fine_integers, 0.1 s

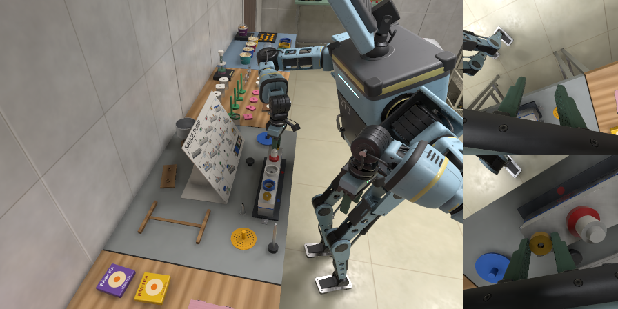R 350 -94 101, -1 -1 -100, 56 83 -1, 31. L 264 391 270, 0 0 -100, 82 58 0, 44. Base. Camera 630 904 916, -7 -76 -64, -99 11 -3
35010,-9432,10124,-9142,-29979,139,3108,26423,39061,26986,14387,27878,-29,4414,0,0,0

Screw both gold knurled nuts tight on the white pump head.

35076,-9425,10022,-9154,-29972,130,2269,28983,36213,25151,10368,29614,-16,4521,-1,-1,0
